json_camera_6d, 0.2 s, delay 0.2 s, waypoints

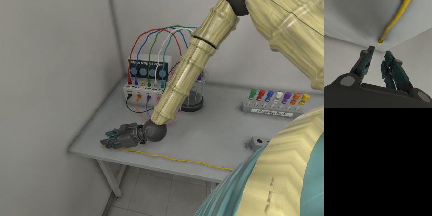R -223 136 671, -86 25 45, -20 64 -74, 30. Base. Camera 602, -1 -75 -66
{"arm": {"position": [-0.223, 0.136, 0.671], "rotation": [0.473, 0.723, 0.504, -0.198, 0.644, -0.739], "gripper": 0.030}, "base": [0.000, 0.000, 0.000]}

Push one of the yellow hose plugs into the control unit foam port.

{"arm": {"position": [-0.240, 0.154, 0.696], "rotation": [0.383, 0.746, 0.545, -0.189, 0.641, -0.744], "gripper": 0.030}, "base": [0.000, 0.000, 0.000]}
